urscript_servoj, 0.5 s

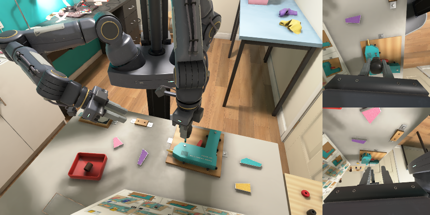R joints 68 72 79 111 -48 56 -63, 412 -134 163, 0 78 -62, -100 0 0, 30. L joints -48 56 -44 98 22 44 57, 467 77 128, 0 3 -100, -84 55 1, 31. Torso joints 557. Base. Camera 850 -16 616, -72 2 -70, 6 100 -2
servoj([1.1875, 1.2620, 1.3722, 1.9455, -0.8408, 0.9719, -1.0987]) # right
rq_move(186) # right
servoj([-0.8406, 0.9821, -0.7708, 1.7147, 0.3791, 0.7681, 1.0009]) # left
rq_move(183) # left
set_torso([0.557])
set_base([0.000, 0.000, 0.0000])

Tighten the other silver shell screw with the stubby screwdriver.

servoj([1.1878, 1.2628, 1.3721, 1.9454, -0.8404, 0.9718, -1.0991]) # right
servoj([-0.9581, 1.1334, -1.0210, 1.6835, 0.7024, 0.9219, 1.9804]) # left
rq_move(255) # left
set_base([0.000, 0.000, -0.0001])
